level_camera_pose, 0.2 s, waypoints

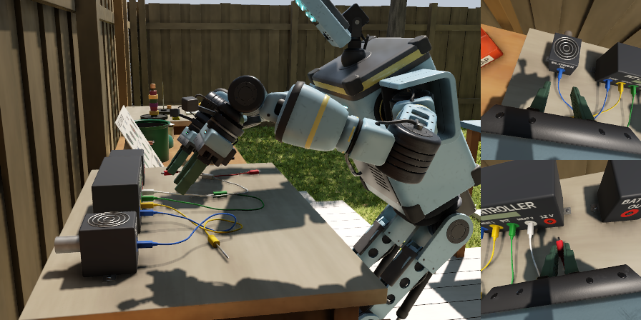R -189 355 1290, -58 79 -21, -32 2 95, 12. L -111 271 883, -61 79 -11, -17 1 99, 40. Base. Camera 1281, 0 25 97, 100 0 0
R453589572442579479468502595012 L472568471439579489483501599040 B500500500

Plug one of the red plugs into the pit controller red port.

R449591567440579486481502598000 L472568471439579490483500599040
